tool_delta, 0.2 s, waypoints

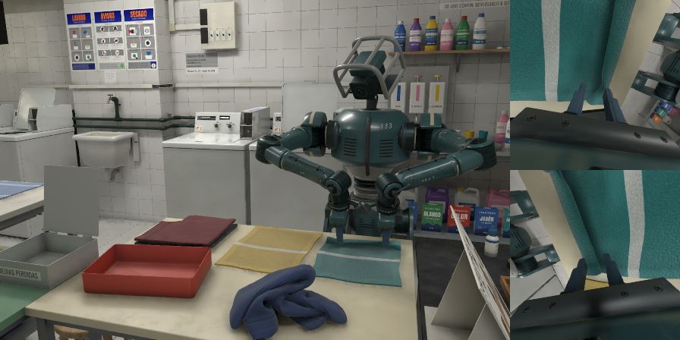R 272 525 1381, 12 92 36, -30 38 -87, 32. L 407 527 1341, 11 93 36, 27 -38 88, 32. Base. Camera 1397, 0 22 98, 100 2 0

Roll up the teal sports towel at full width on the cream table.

R500496495486500500500 L501503494514500500500 B500500500
